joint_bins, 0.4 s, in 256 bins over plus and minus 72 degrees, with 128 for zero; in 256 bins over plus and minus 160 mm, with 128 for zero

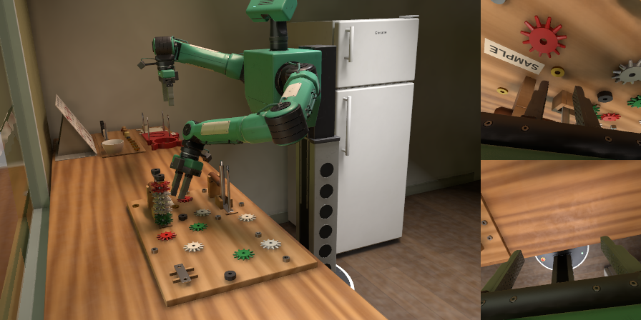R joints 108 32 -89 111 -73 94 -101, 493 -87 310, 0 0 -100, 0 -100 0, 110. L joints 76 59 -95 121 -133 80 93, 553 305 65, 41 19 -89, -41 91 1, 35. Torso joints 683. Base. Camera 768 1620 580, -30 -91 -30, -94 33 -4

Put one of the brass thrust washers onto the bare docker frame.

128 128 128 128 128 128 128 255 124 125 127 123 124 125 129 83 128 128 128 128
